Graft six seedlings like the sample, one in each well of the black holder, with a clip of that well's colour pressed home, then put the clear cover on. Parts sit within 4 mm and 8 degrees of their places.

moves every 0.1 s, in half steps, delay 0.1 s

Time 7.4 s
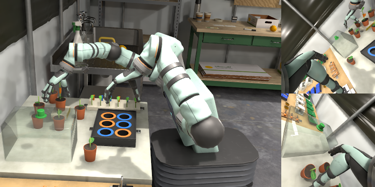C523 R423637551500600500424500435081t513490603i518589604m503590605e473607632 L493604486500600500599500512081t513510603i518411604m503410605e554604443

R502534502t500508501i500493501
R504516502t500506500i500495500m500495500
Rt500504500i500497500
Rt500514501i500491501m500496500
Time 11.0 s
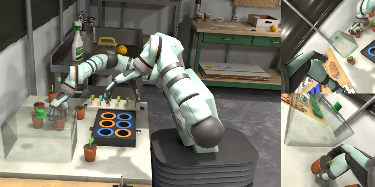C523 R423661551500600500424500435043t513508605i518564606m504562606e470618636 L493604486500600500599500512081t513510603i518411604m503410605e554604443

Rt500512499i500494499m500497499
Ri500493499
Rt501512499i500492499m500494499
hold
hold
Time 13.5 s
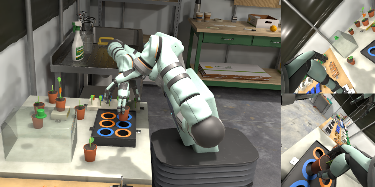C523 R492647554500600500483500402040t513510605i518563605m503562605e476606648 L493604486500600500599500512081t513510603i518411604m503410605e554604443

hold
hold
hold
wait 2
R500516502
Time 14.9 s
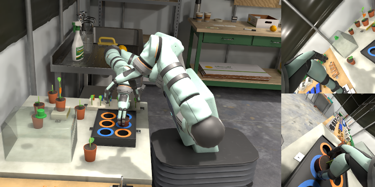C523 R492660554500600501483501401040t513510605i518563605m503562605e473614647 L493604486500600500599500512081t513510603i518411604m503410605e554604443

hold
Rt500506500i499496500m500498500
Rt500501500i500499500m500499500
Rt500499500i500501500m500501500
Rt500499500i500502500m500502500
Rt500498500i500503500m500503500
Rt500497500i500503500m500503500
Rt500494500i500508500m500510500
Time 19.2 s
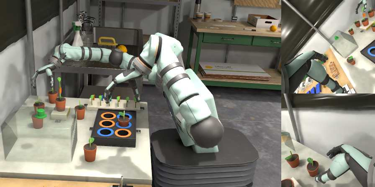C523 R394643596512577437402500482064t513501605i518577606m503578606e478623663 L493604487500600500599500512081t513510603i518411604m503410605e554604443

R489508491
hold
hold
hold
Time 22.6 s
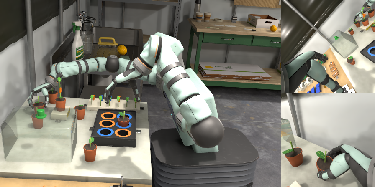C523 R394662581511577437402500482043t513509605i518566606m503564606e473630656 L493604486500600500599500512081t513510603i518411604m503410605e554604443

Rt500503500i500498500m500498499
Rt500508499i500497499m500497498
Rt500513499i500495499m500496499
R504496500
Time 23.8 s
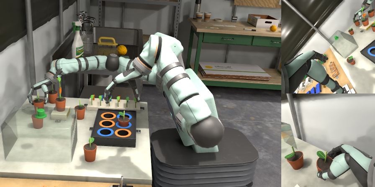C523 R394655581511577437402500482041t513510605i517564605m504563606e473628655 L493604487500600500599500512081t513510603i518411604m503410605e554604443

R510398485e499452474
R513400473e499448466
R519414454500498500500
R527434434500494500500
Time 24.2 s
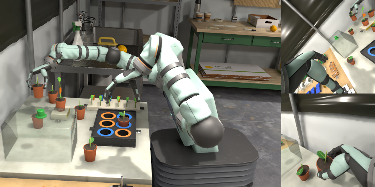C523 R396634576512577437402500482041t513510605i517564605m504563606e474617651 L493604487500600500599500512081t513510603i518411604m503410605e554604443

R544464424500492500500
R560486426498492500500
R580494444498490500500
R594496463500488502500
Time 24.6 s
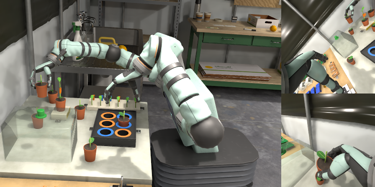C523 R406628560516577438403500476041t513510605i517564605m504563606e473612645 L493604486500600500599500512081t513510603i518411604m503410605e554604443

R601496478500488500500e517480534
R604496486500486498500e519482534
R605496495500484500500e518488536
R605498498500486500500e520490538
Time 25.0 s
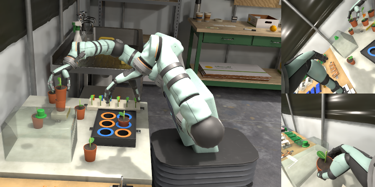C523 R428628554521577440405500467041t513510605i517564605m504563606e477607652 L493604486500600500599500512081t513510603i518411604m503410605e554604443

R604498502500486498500e521486532
R604496502500486498500
R606500503500486498500
R604506502500484500500
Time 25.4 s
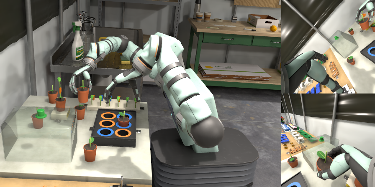C523 R451628554526577442409500458041t513510605i517564605m504563606e483603660 L493604486500600500599500512081t513510603i518411604m503410605e554604443

R594524503500486500500
R582548502500490498500
R560566502500494498500
R538570504
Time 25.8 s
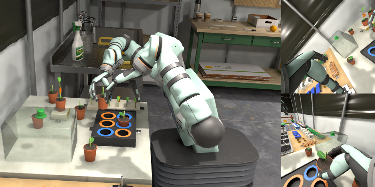C523 R471636554531577444413500451041t513510605i517564605m504563606e486603664 L493604486500600500599500512081t513510603i518411604m503410605e554604443

R518556502
R508538501
R504518502
hold
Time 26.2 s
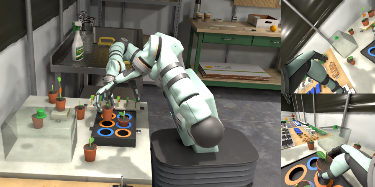C523 R474648554532577444413500450041t513510605i517564605m504563606e483608665 L493604486500600500599500512081t513510603i518411604m503410605e554604443

hold
hold
hold
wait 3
R504516500504498502500
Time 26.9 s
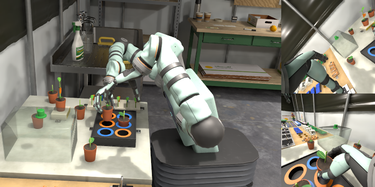C523 R474648554532577444413500450041t513510605i517564605m504563606e483608665 L493604486500600500599500512081t513510603i518411604m503410605e554604443

R504534498506498505500
R502538500504500502500
R502534502e491518493
R502530502e492514495
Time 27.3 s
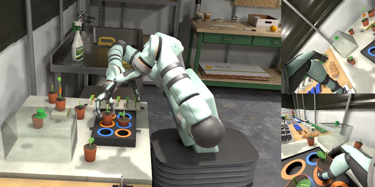C523 R474654554531579447414500450041t513510605i517564605m504563606e481611663 L493604486500600500599500512081t513510603i518411604m503410605e554604443

R504524502
R504514502
hold
hold
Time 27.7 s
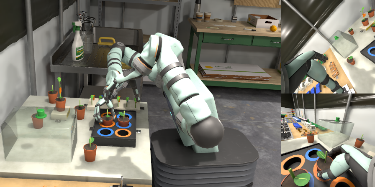C523 R474660554531579447414500450041t513510605i517564605m504563606e480614663 L493604486500600500599500512081t513510603i518411604m503410605e554604443

R502496500
Rt500509499i501495499m499496499
Rt500503500i500498500m500499500
Rt500499500i500501500m500501500
Rt500499500i499502500
Rt500498500i500502500m500502500
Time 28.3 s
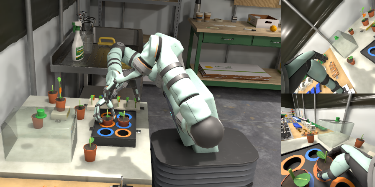C523 R474660554531579447414500450043t513509605i518564605m503564606e480614663 L493604486500600500599500512081t513510603i518411604m503410605e554604443

Rt500498500i500502500m500503500
Rt500495500i500507500m500507500
Ri500507500m500509500
Rt500498500i500506500m500506499
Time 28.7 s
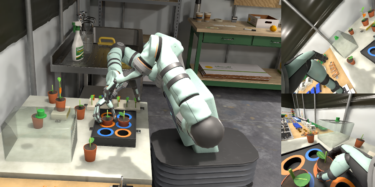C523 R474660554531579447414500450051t513505605i518570606m503569606e480614663 L493604486500600500599500512081t513510603i518411604m503410605e554604443

hold
Rt500501500
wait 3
R502498502
hold
R500498502
hold
R502498502
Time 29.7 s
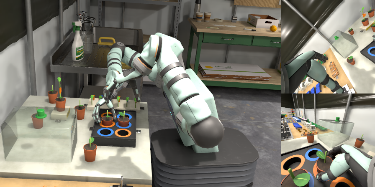C523 R474660554531579447414500450056t513505605i518574606m503573605e480614663 L493604486500600500599500512081t513510603i518411604m503410605e554604443

hold
R502494502t500497500i500504500m500504500
R502474500t500496500
R498450500
R480428502
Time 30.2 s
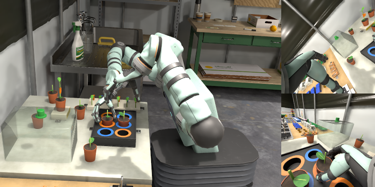C523 R474658554531579447414500450061t513503605i518576606m503576605e480612663 L493604486500600500599500512081t513510603i518411604m503410605e554604443

R463420504500502502500
R459438504504512500500
R461464504506524499500
R464480502508532501500
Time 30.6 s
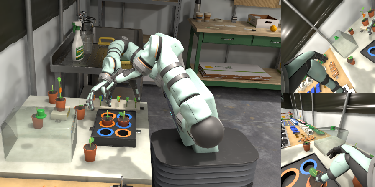C523 R467644555529580447412501453064t513501605i518577606m503577605e484605663 L493604486500600500599500512081t513510603i518411604m503410605e554604443

R462486502510534501500
R453486503510536501500
R443488504508536501500
R437490504508536499500
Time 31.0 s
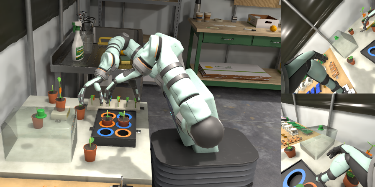C523 R457641555515583447403504477064t513501605i518577606m503577605e484599658 L493604486500600500599500512081t513510603i518411604m503410605e554604443

R435492504510534499500
R433490503510534501500e495478453
R433490503510536501500
R435490504510536501500
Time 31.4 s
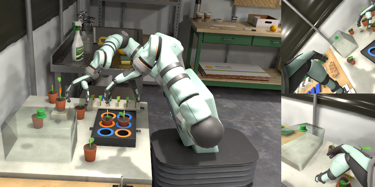C523 R441639556503587451400506504064t513501605i518577606m503577605e483595649 L493604486500600500599500512081t513510603i518411604m503410605e554604443

R435490504510536501500
R433492503510536501500
R435492504510534501500
R443492502510534501500
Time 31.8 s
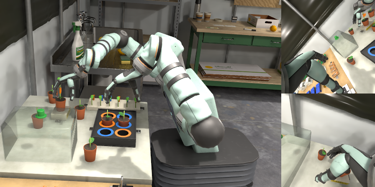C523 R426638557491590458405505531064t513501605i518577606m503577605e481592637 L493604486500600500599500512081t513510603i518411604m503410605e554604443

R451496503510536501500
R462498502510536501500
R468502501508534501500
R460516502506522501500
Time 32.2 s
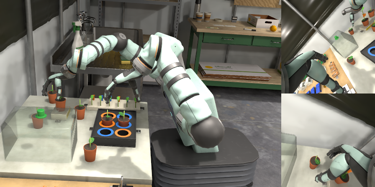C523 R415637557483593468415502552064t513501605i518577606m503577605e481592623 L493604486500600500599500512081t513510603i518411604m503410605e554604443

R449530505504510500500
R461536506
R483532504
R498514502
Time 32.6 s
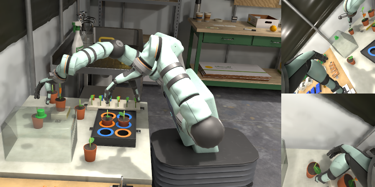C523 R405643558479594474423500564064t513501605i518577606m503577605e478599614 L492604486500600500599500512081t513510603i518411604m503410605e554604443

R504502502
hold
hold
hold
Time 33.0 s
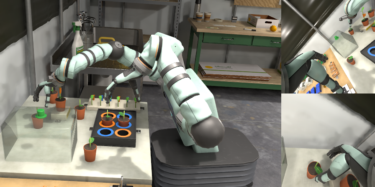C523 R404646558479594474423500564064t513501605i518577606m503577605e477600615 L493604486500600500599500512081t513510603i518411604m503410605e554604443

hold
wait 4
R504496502
hold
hold
